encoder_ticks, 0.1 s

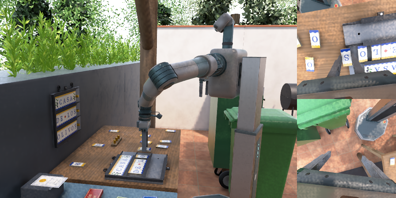R joints 88 88 -92 142 -93 87 -126, 345 -414 1037, 0 0 -100, 0 100 0, 128. L joints 59 86 -97 125 64 -60 72, 343 477 842, 0 -1 -100, -43 90 -1, 37. Torso joints 800. Base. Camera -401 1556 1367, 55 -82 -18, -83 -56 1
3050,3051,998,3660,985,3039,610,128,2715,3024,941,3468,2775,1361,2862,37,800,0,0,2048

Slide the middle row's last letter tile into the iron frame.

3050,3051,998,3659,985,3040,610,128,2713,3029,940,3463,2775,1365,2855,1,800,0,0,2048
